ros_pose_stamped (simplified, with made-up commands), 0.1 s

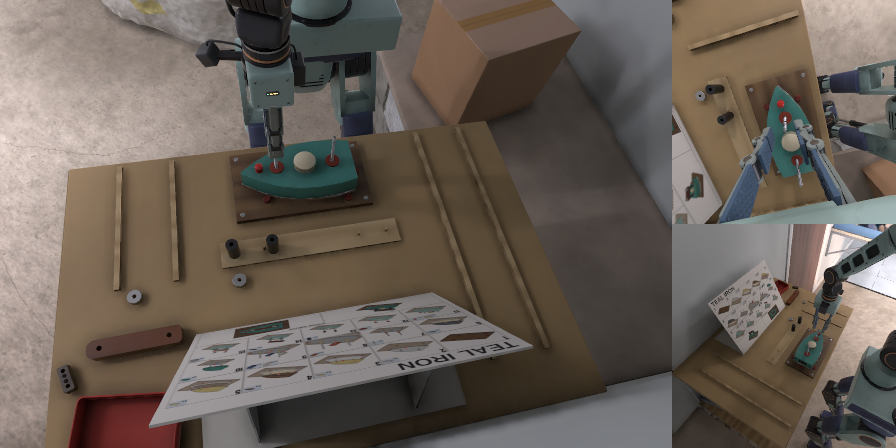R 324 -122 153, 1 0 -100, -100 0 -1, 35. Base. Camera 795 -154 747, -43 16 -89, 20 98 7
pose: {position: {x: 0.3242, y: -0.1225, z: 0.1529}, orientation: {x: -0.706, y: 0.709, z: -0.003, w: 0.001}}
gripper: {position: 0.0345}
base: {forward: 0.0000, left: 0.0000, turn_left: 0.000}

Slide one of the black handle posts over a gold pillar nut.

pose: {position: {x: 0.3481, y: -0.1324, z: 0.1797}, orientation: {x: -0.705, y: 0.709, z: -0.001, w: 0.000}}
gripper: {position: 0.0333}
